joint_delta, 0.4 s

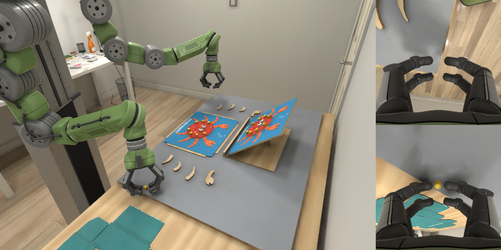R joints -3 -31 28 110 119 122 114, 357 -262 18, 14 -31 -94, 92 39 1, 19, tips 19 -17 131, 18 18 131, -18 17 131, -18 -17 131. L joints 31 12 45 46 134 129 90, 513 456 75, 1 0 -100, -98 21 -1, 19, tips 18 17 131, 18 -17 131, -18 -17 130, -18 17 130. Torso joints 751. Base. Camera 606 -741 580, -17 83 -53, 98 16 -6

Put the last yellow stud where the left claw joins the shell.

R498499500501500500502490t500507500i500495500m500495500r500505500 L500500500500500500500499t500499500i500500500m500500500r500499500
